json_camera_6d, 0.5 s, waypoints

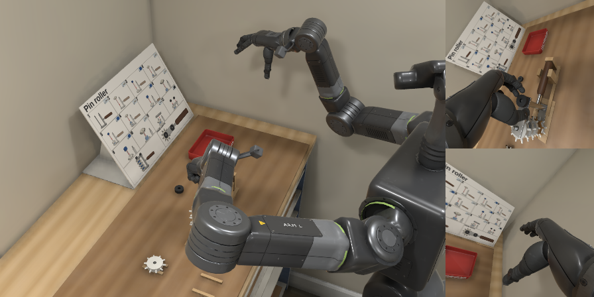R 89 -255 1508, -31 55 78, -72 -67 19, 96, tips 15 -12 123, 21 106 124, 4 106 125, -13 107 122, -28 104 102. L -35 106 1343, -2 77 64, 38 59 -71, 33, tips 15 -22 125, 24 -71 126, 6 -71 125, -10 -40 66, -21 -39 59. Base. Camera 1100, 1 -77 -64
{"right": {"position": [0.089, -0.255, 1.508], "rotation": [-0.621, 0.500, -0.603, -0.720, -0.668, 0.187], "gripper": 0.096, "thumb": [0.015, -0.012, 0.123], "index": [0.021, 0.106, 0.124], "middle": [0.004, 0.106, 0.125], "ring": [-0.013, 0.107, 0.122], "little": [-0.028, 0.104, 0.102]}, "left": {"position": [-0.035, 0.106, 1.343], "rotation": [0.926, -0.227, 0.301, 0.377, 0.594, -0.710], "gripper": 0.033, "thumb": [0.015, -0.022, 0.125], "index": [0.024, -0.071, 0.126], "middle": [0.006, -0.071, 0.125], "ring": [-0.010, -0.040, 0.066], "little": [-0.021, -0.039, 0.059]}, "base": [0.000, 0.000, 0.000]}

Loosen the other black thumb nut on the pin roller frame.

{"right": {"position": [0.089, -0.255, 1.508], "rotation": [-0.621, 0.501, -0.602, -0.720, -0.668, 0.188], "gripper": 0.096, "thumb": [0.015, -0.012, 0.123], "index": [0.021, 0.106, 0.124], "middle": [0.004, 0.106, 0.125], "ring": [-0.013, 0.107, 0.122], "little": [-0.028, 0.104, 0.102]}, "left": {"position": [-0.036, 0.106, 1.344], "rotation": [0.926, 0.251, -0.280, -0.376, 0.584, -0.719], "gripper": 0.034, "thumb": [0.015, -0.022, 0.125], "index": [0.024, -0.070, 0.126], "middle": [0.006, -0.071, 0.126], "ring": [-0.010, -0.040, 0.066], "little": [-0.021, -0.039, 0.060]}, "base": [0.000, 0.000, 0.000]}
